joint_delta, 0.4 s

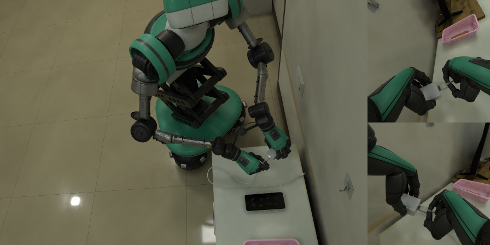R joints 27 36 -32 101 12 -26 74, 604 -112 142, 29 63 -71, 95 -28 14, 0, tips 18 41 103, 19 52 107, 7 45 62, -10 43 56, -22 42 51. L joints 62 4 -57 83 6 -78 45, 613 -67 182, 0 7 -100, -98 18 1, 35, tips 12 -21 124, 22 -70 126, 4 -72 125, -14 -73 122, -28 -67 109. Torso joints 68. Camera 946 -612 1410, -50 27 -82, 69 70 -19

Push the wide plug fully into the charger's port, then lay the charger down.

R501478503507481477503500t502515491i504484488m500499501r500500500l500500500 L499496497497500503502485t510453479i499527491m501513496r500508498l500500500
